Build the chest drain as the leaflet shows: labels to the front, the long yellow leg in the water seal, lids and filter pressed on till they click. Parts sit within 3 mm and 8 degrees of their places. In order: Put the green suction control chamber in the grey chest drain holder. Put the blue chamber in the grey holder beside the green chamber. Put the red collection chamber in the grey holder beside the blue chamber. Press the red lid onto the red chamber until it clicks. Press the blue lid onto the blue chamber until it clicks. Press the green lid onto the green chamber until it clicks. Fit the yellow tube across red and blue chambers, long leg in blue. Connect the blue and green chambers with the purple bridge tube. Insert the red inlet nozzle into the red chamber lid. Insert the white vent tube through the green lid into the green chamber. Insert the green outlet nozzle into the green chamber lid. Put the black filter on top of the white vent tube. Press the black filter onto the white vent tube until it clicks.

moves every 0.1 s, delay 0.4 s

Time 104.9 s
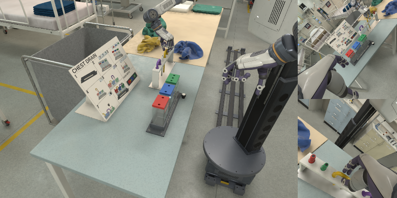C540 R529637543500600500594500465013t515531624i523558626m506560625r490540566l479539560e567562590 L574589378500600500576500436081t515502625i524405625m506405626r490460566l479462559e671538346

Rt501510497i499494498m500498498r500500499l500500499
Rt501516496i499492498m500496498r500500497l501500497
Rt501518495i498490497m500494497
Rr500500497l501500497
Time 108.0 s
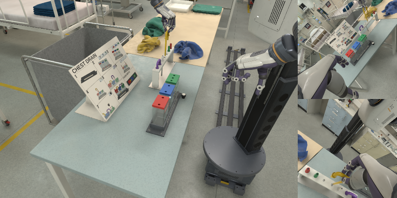C540 R530604542500600500593500462006t515534625i525555626m506556625r490540561l480537557e569552595 L574589378500600500576500436081t515502625i524405625m506405626r490460566l479462559e671538346

R520495448500542500500
R520499447499543500500
R517502447499542501500
R515503447499542501500
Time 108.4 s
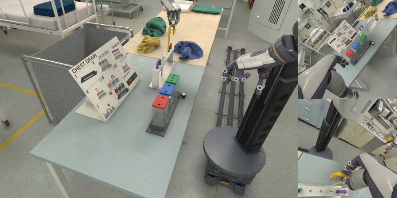C540 R535592528500600501571501429006t515534625i525555626m506556625r490540561l480537557e572547597 L575589378500600500576500436081t515502625i524405625m506405626r490460566l479462559e671537346

R510502450499540501500e491490491
R506502453499537501500e485485483
R501502456499536501500e480485476
R498503456499536501500e474492466
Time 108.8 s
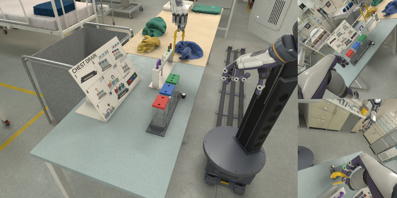C540 R542591507500600502520502402006t515534625i525555626m506556625r490540561l480537557e574546600 L575589378500600500576500436081t515502625i524405625m506405626r490460566l479462559e671538346

R495502454499538501500e469498457
R490503452500540501500e465500444
R485502450500543501500e466495433
R480502449500543501500
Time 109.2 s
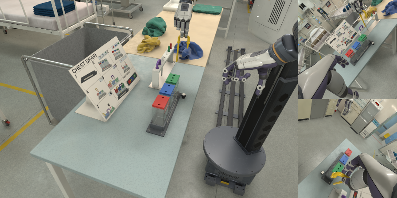C540 R545592489501600502469502405006t515534625i525555626m506556625r490540561l480537557e569541593 L575589378500600500576500436081t515502625i524405625m506405626r490460566l479462559e671538346

R476502449500543501500
R472502450500543501500
R471504451500544502500
R470505452501543502500e500501414
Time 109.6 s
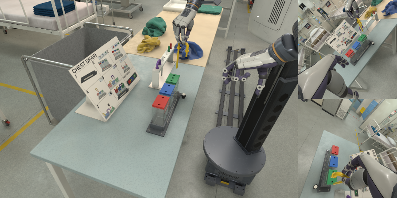C540 R540593470501600501424502435006t515534625i525555626m506556625r490540561l480537557e556540573 L574589378500600500576500436081t515502625i524405625m506405626r490460566l479462559e671537346

R471506454501541501500e508502415
R475508459501536501500
R481511468500528501500
R487512479500519501500
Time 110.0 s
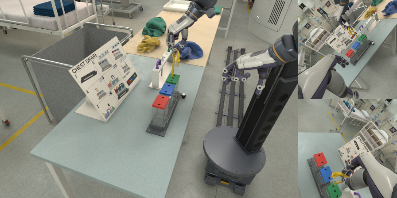C540 R529594450500600501401501488006t515534625i525555626m506556625r490540561l480537557e549539541 L574589378500600500576500436081t515502625i524405625m506405626r490460566l479462559e671538346

R492511490500511500500e508513476
R496507497500505500500e504510489 Le499498500
hold
hold
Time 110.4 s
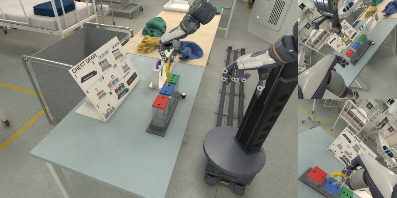C540 R520597435500600501406500533006t515534625i525555626m506556625r490540561l480537557e553542511 L575589378500600500576500436081t515502625i524405625m506405626r490460566l479462559e671538346

hold
R500504500500501500500
R500507500499501500500
R500507501
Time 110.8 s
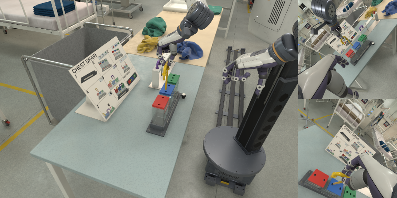C540 R519599433500600501408500539006t515534625i525555626m506556625r490540561l480537557e555545505 L574589378500600500576500436081t515502625i524405625m506405626r490460566l479462559e671537346

hold
hold
hold
hold
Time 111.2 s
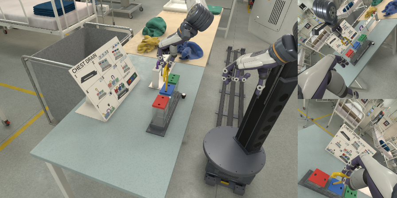C540 R519601433500600501408500540006t515534625i525555626m506556625r490540561l480537557e555546505 L574589378500600500576500436081t515502625i524405625m506405626r490460566l479462559e671538346

R500500499
R500501499500500499500
R500503500
R500506500
R500511500
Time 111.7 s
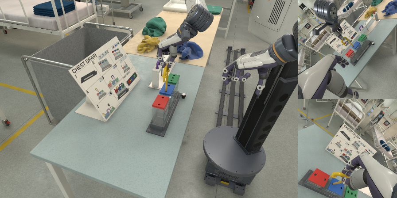C540 R519602434500600500408500540006t515534625i525555626m506556625r490540561l480537557e555547506 L575589378500600500576500436081t515502625i524405625m506405626r490460566l479462559e671538346

R500516500
R500522500e500519501 Le500499500
R500528500e501525500
R500531500
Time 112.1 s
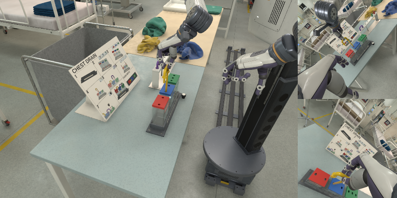C540 R519603434501600500408501540006t515534625i525555626m506556625r490540561l480537557e555547505 L574589378500600500576500436081t515502625i524405625m506405626r490460566l479462559e671538346

R500531500e503524500
R500525500e503523500
R500519500
R500510500
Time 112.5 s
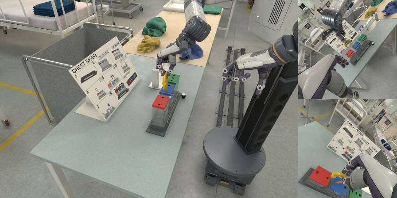C540 R519613433501600501408501540006t515534625i525555626m506556625r490540561l480537557e555554505 L574589378500600500576500436081t515502625i524405625m506405626r490460566l479462559e671537346

hold
hold
hold
R499501501499500500500
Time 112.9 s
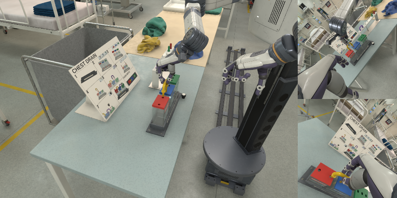C540 R519622433501600501408501540006t515534625i525555626m506556625r490540561l480537557e556562505 L574589378500600500576500436081t515502625i524405625m506405626r490460566l479462559e671537346

R499502501
R499503501
R500505500
R500507500
R501509500
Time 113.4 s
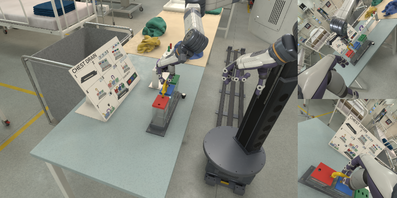C540 R519622434501600500408501540006t515534625i525555626m506556625r490540561l480537557e556563505 L575589378500600500576500436081t515502625i524405625m506405626r490460566l479462559e671537346

R500511500
R500513500
R500512500
R500509500
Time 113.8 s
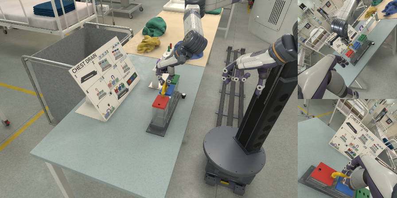C540 R518624434501600500408501540006t515534625i525555626m506556625r490540561l480537557e556564505 L574589378500600500576500436081t515502625i524405625m506405626r490460566l479462559e671537346

R500505500
hold
hold
Rt501508498i499496499m500497499
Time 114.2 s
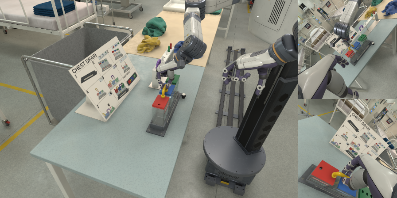C540 R518629434501600500408501540006t515534625i525555626m506556625r490540561l480537557e557567505 L574589378500600500576500436081t515502625i524405625m506405626r490460566l479462559e671537346

Rt500499500i500499500m500499500
Rt500498500i500502500m500502500
Rt500496500i500504500m500504500
Rt500491499i501514499m500511499r500500501l500501501
Rt500486499i499519498m500516499r500500502l499501501
Rt500491500i499513499m500512500
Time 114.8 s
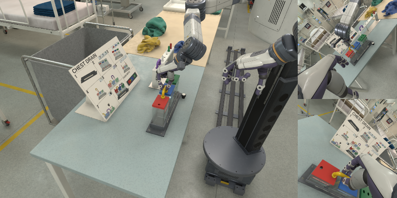C540 R518630434501600500408501540007t515533625i525555627m506556626r490540561l480537557e557567505 L575589378500600500576500436081t515502625i524405625m506405626r490460566l479462559e671537346

Rt500497500r500500502
Rr500500502l500501501
Ri500499500
R500496500r500500502
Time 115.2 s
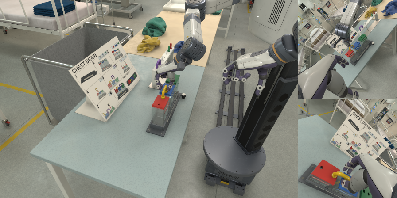C540 R518631434501600500408501540028t515524624i525567625m506567625r490540562l480538558e557568505 L574589378500600500576500436081t515502625i524405625m506405626r490460566l479462559e671537346

R500489500
R500479501
R500470503
R499465513e490480516
R498465528e486480532
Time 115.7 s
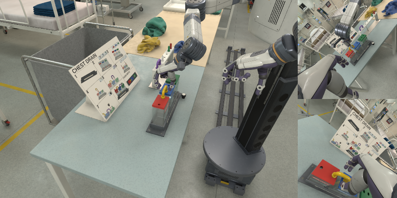C540 R519630434501600500408501540037t515521624i524573625m506573625r491540565l479539559e557567505 L574589378500600500576500436081t515502625i524405625m506405626r490460566l479462559e671537346

R498473543e484484546
R498487553500499500500e486493555
R497500558e489498557
R497507559
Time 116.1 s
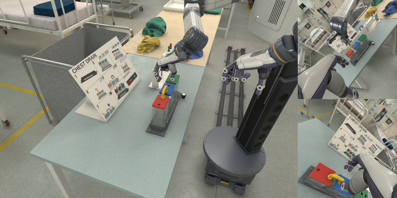C540 R519620435501600499408501540036t515521624i524572625m506573625r491540566l479539559e555562508 L575589378500600500576500436081t515502625i524405625m506405626r490460566l479462559e671537346

R498511557500499500500
R498512556
R498514557501499500500e506502555
R497513558501499500500e509499553
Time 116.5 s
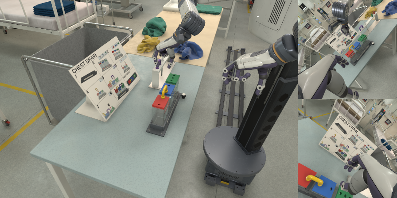C540 R518613455500600499408501539036t515521624i524572625m506573625r491540566l479539559e549558528 L574589378500600500576500436081t515502625i524405625m506405626r490460566l479462559e671537346

R497514556e513501554
R497516555500499500500e516503552
R498516551500499500500e517501545
R499516544
